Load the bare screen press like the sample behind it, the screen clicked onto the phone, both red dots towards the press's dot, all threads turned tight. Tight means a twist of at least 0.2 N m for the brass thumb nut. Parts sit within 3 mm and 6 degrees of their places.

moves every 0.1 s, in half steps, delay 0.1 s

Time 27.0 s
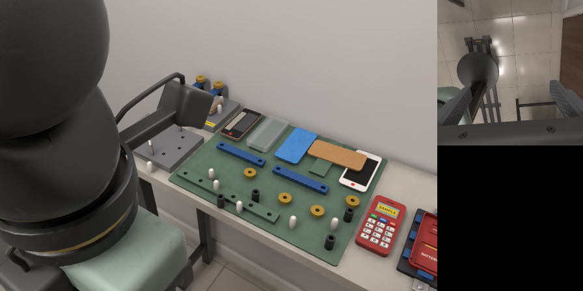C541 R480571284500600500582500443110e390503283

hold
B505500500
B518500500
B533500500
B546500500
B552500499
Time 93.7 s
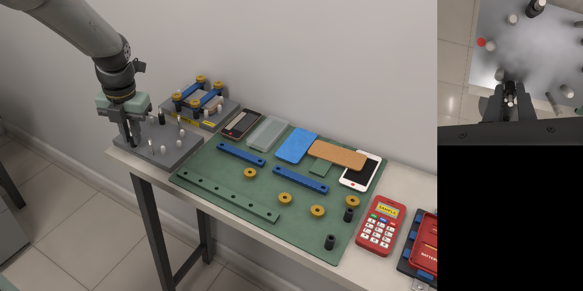C541 R444640418500600500597500474024e430520353

hold
R501492502
R501476502
R500454500
R500434497
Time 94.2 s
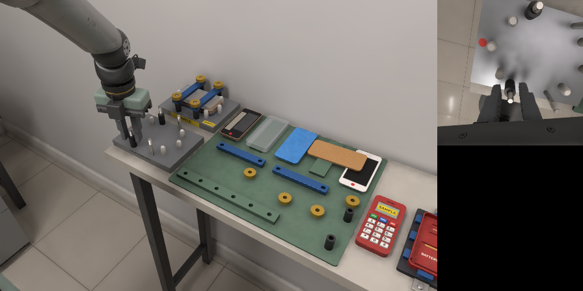C541 R444636419500600500597500474024e429520352

R515440487
R539464472
R563488458
R577498446
R583502441500500500508
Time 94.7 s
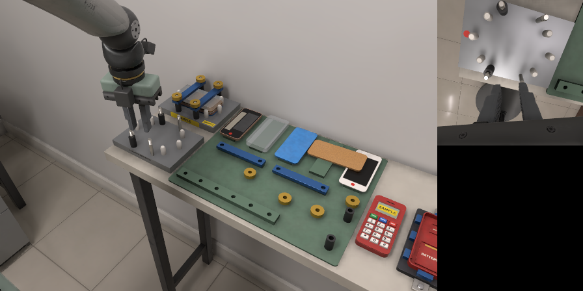C541 R454626411500600500597500474024e427515343

R585504440
R585506440
R585506440
R583506441
R583508441e536512472
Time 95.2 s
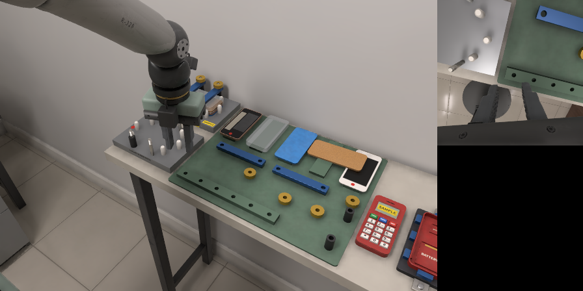C541 R478627395499600500597500474032e434515336

R585508440
R585508440
R583508441
R585508440
R585508440
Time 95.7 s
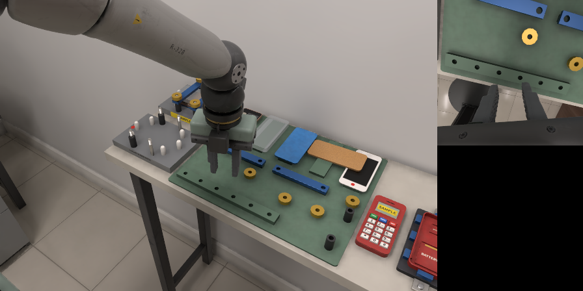C541 R501629379499600500597501474032e444519329

R583508441
R583510441
R583510441
R583510441
R582510440
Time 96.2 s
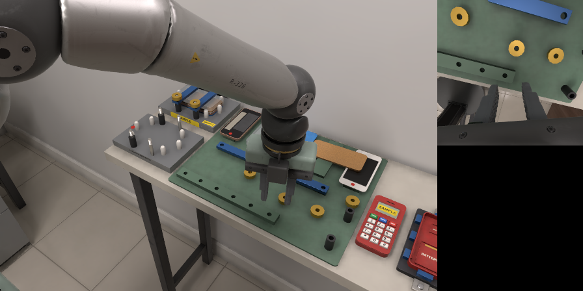C541 R524632362499600500597501474032e456527323

R580512443
R574512448
R559512458
R539510472
R520506486
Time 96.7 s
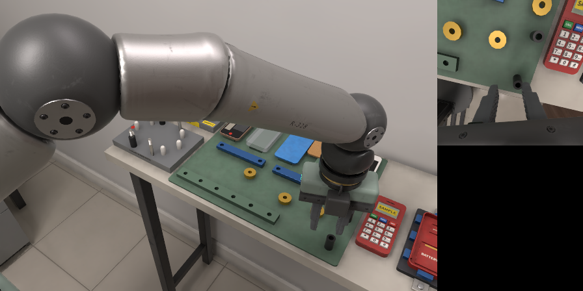C541 R543635349499600500597501474032e467538318

R507502495
R502500499
hold
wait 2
R500518500
R500536500
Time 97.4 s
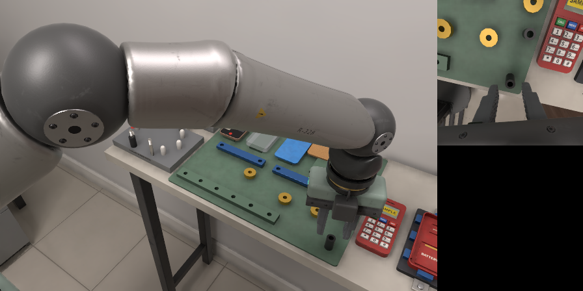C541 R545635347500600500597500474032e468539318

R500538500e512516496
R500528500e511514495
R500516500
hold
hold
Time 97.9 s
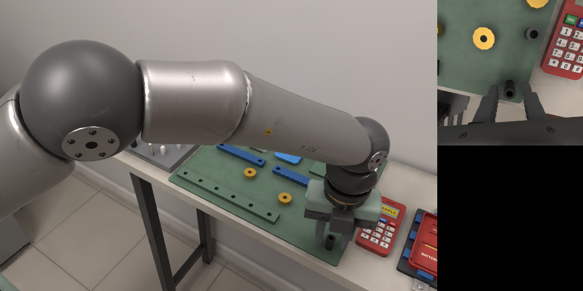C541 R545643347500600500597500474032e471543317

R500500500500500500477
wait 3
R500500500500500500494
hold
hold
R500484500
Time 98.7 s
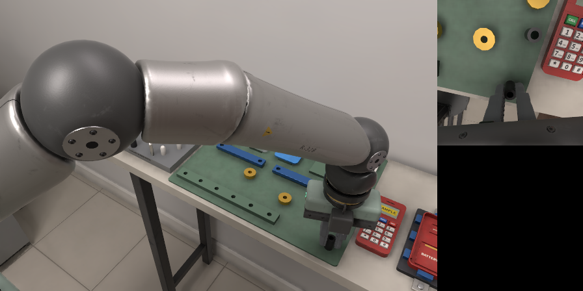C541 R545643348500600500597500474014e471543317

R496466505
R478452525
R459448549
R443456565499498498500
R434470573
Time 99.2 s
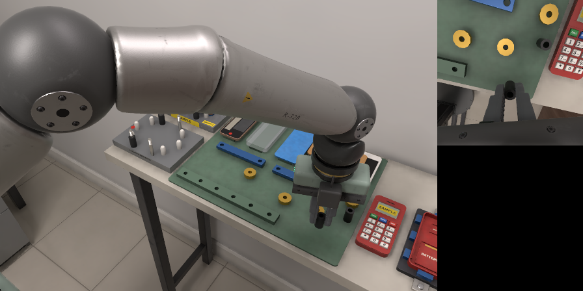C541 R539633355500600500597500474014e466537319

R432478577499500498500
R432482577
R431486578
R431488578500500500500
R432488580
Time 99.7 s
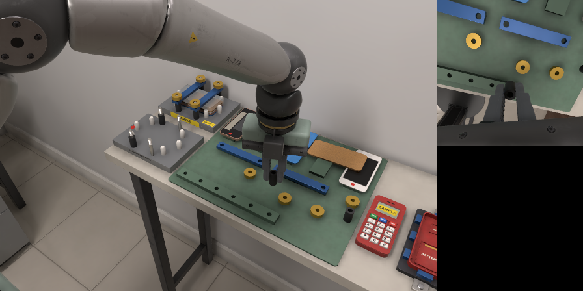C541 R520627376502600499597498475014e455527328

R432490580502500499500
R431492578
R431494578499500498500
R431494578e479496532
R432496580
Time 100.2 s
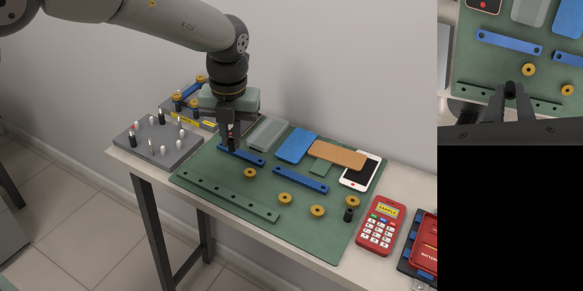C541 R501625398503600499597497475014e446523338

R432496577502500499500
R432498580
R431498578
R432502577499500498500
R438502571
